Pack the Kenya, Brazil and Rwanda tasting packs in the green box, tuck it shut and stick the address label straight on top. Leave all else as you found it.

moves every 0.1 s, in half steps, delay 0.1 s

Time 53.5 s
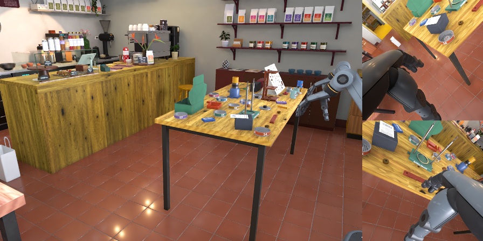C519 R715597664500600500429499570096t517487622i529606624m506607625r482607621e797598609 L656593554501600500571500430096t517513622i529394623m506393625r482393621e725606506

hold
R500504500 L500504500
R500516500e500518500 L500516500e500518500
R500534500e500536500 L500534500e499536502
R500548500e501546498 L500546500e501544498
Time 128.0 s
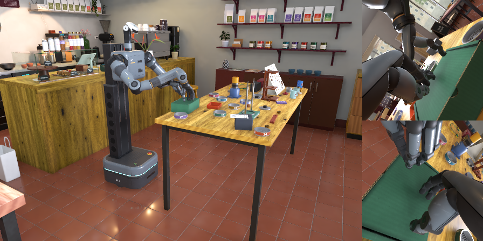C519 R510622765504599488557508582052t516513624i527581625m506580625r484581621e411597746 L500621790549586485453540579000t516460623i524449624m506449624r487448621e468605904

R478462399500544478500t500505500i499494500m500495500r500495500 L552494498537536517500
R479478383501546477500t500503500i500495500m500496500r500495500 L553494496534536517500
R481492375504548476500t500498500i500499500m500499500 L556496498533536519500
R484498375505548477500t500505499i500496499m500497499 L558494500531536522500
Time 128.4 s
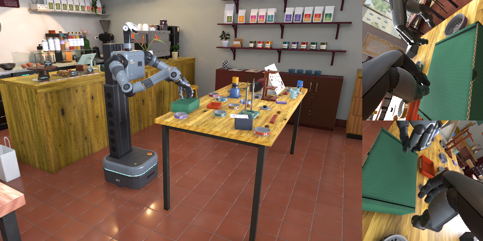C519 R506616741516598486581495558037t517519624i526573625m506573625r485573621e398602740 L511621790536593498474512596000t516460623i524449625m506449624r487448621e481589903

R483500376507546478500t500501500i500499500m500499500 L556492498530538524500
R482498378508546477500t500504500i500497500m500499500 L554490495528538523500
R480500377509546475500t501510498i499493499m500497499 L552492491527540525500
R480502377511546476500t500501500i500501500m500501500 L550494490526540526500
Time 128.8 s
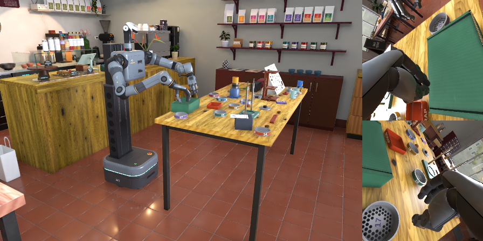C519 R502616714528595485594476526030t517524623i526570624m506571624r485572621e387606739 L523620789521597510503489599000t516460623i524449625m506449624r487448621e489574892

R480500377513546477500t500498500i500502500m500501500 L543496490520534525500
R477500378514546475500t499495501e490514512 L532496492514526519500
R474500380514544475500 L515498495508514510500
R473500384515542477500
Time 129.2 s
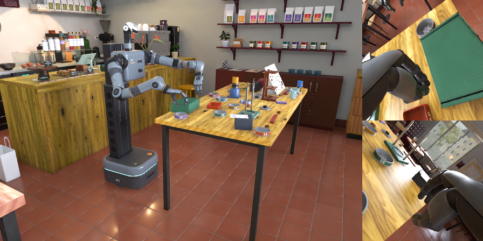C519 R498615687539590483591459491033t517522623i526572624m506572624r485572621e384608740 L530619787510598518524480595000t516460623i524449625m506449624r487448621e490569878

R476500401514536478500 L501500503500500500500
R482500426511528483500
R490502460505516492500
R499500487 L500502500
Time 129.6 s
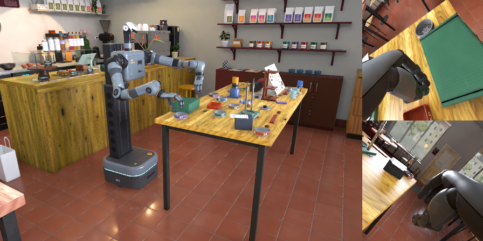C519 R494616671547587483581450469033t517522623i526572624m506572624r485572621e385608741 L530619787510598518524480595000t516460623i524449624m506449624r487448621e490569878

hold
hold
R499500502
hold
B503500502
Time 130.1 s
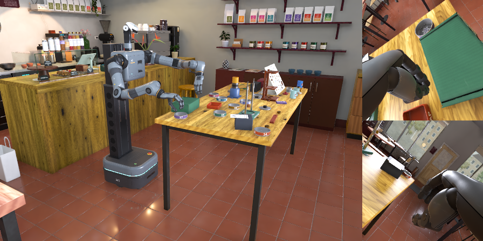C519 R494615671546587482581450469033t517522623i526572624m506572624r485572621e385608741 L530619787510598518524480595000t516460623i524449625m506449624r487448621e490569878

B513500506
B526500513
B539501521
R511508498 L510508499 B549501527
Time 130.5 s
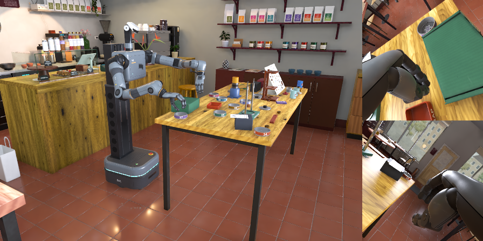C519 R503615670547586483581450471033t517522623i526572624m506572624r485572621e398608737 L537618788510598518522480595000t516460623i524449625m506449624r487448621e498569877

B555502529
R503500502 B558502529
B557502528
B552501525
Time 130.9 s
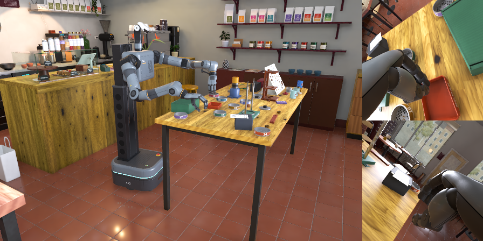C519 R542616673548587488584450479033t517522623i526572624m506572624r485572621e430608729 L564619793508598519513480597000t516460623i524449625m506449624r487448621e517569878

B544501521
B534501517
R493494500 B520500510
L493494500
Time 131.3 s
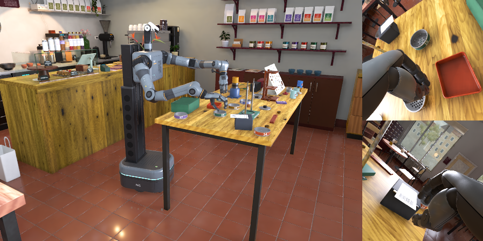C519 R569616676548587491585451484033t517522623i526572624m506572624r485572621e450608726 L584620797506598520507480598000t516460623i524449625m506449624r487448621e528569879

Li500502499
hold
hold
hold
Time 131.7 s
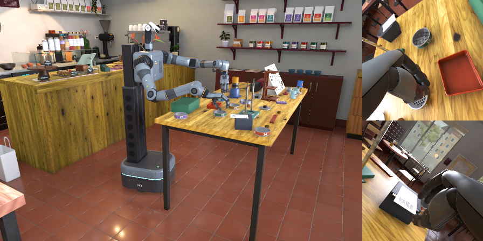C519 R567615675549587490585450484033t517522623i526572624m506572624r485572621e449608725 L583619797507598519507480598000t516460623i524449624m506449624r487448621e528569879

hold
hold
hold
hold
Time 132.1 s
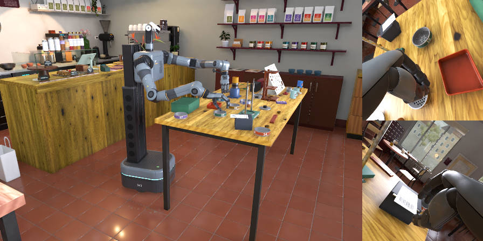C519 R568615676549587490585450484033t517522623i526572624m506572624r485572621e449608726 L583619797507598520507480598000t516460623i524449624m506449624r487448621e528569879

hold
R525522502
R546540504
R553548503500498500500
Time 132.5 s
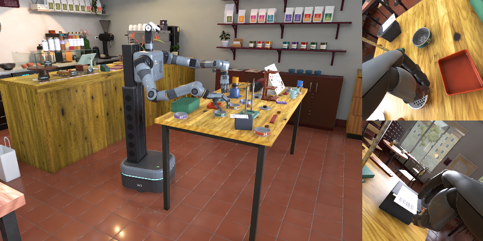C519 R573620676549587491585450484033t517522623i526572624m506572624r485572621e453607726 L583619797507598520507480598000t516460623i524449624m506449624r487448621e528569879

R550546504
R538540501
R524532499t500503500i500498500m500498500r500496500
R511516498t500505500i500496500m500496500r501494500
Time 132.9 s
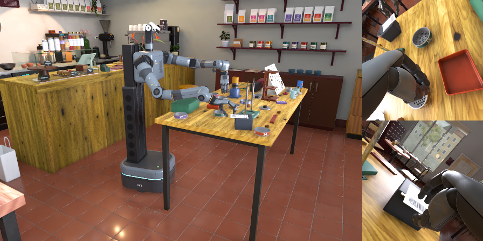C519 R581628676549587491585450485033t517522623i526572624m506572624r485572621e461603728 L584619797507598520507480598000t516460623i524449624m506449624r487448621e528569879

R504502501
R500494500t500504500i500496500m500496500r501494500
R500494500t500504500i500496500m500496500r501494500
R498494499i500496500m500496500r501494500
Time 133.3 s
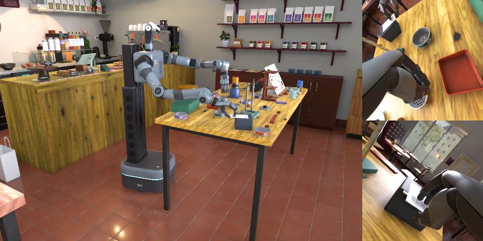C519 R582628676549587491585450485024t517527623i525567624m506567624r486565621e461602728 L583619797507598520507480598000t516460623i524449624m506449624r487448621e528569879

R500494500t500503500i500496500m500496500r501494499
R500494500t500503500i500496500m500496500r501494499
R500494500t500504500i500496500m500496500r501494500
R500494500t500504500i500496500m500496500
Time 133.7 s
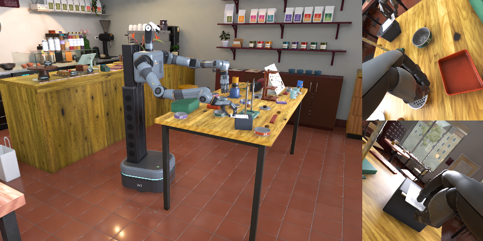C519 R582627676549587491585450485014t517531623i525562625m506562624r487556621e461602728 L583619797507598520507480598000t516460623i524449624m506449624r487448621e528569879

R499494502t500504500i500495500m500496500r500495500
R499494502t500504500i500495500m500496500
R498496499t500504500i500495500m500496500
R498494499t500504500i500495500m500495500r500499500
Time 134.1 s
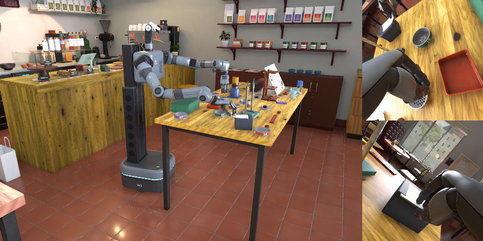C519 R582626676549587491585450485006t517535624i524557625m506558624r487553621e461602727 L583619797507598520507480598000t516460623i524449624m506449624r487448621e528569879

R500490500t500499500i500495500m500495500
R506476499t500499500i500500499m500495500
R508456498t500506498i500497498m500500499r500499499
R508434498t501512497i500495498m500499499r500498499
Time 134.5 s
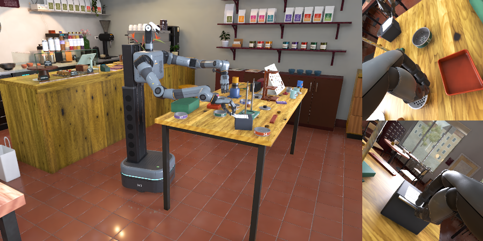C519 R583622676549587491585450485002t517535624i524553624m506552625r487552621e462601727 L583619797506598520507480598000t516460623i524449624m506449624r487448621e528569879

R507426504t501515496i499493498m500499499
R498436537499502494500t501511496m500498499r500499500
R486452577497502491500
R474472609496504488500t502509497i499493498m500498499
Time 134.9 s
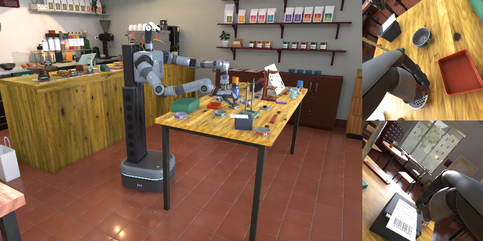C519 R582608683552585489583447485000t516543622i524552624m506552624r487550620e460604729 L583619797506598520507480598000t516460623i524449624m506449624r487448621e528569879

R467482627495504485500
R466490633497504483500e459574592
R465494630498506484500t501502500i500497499m500500501r500501500e456560589
R464496632497506486500t501500500i500498499e445546562
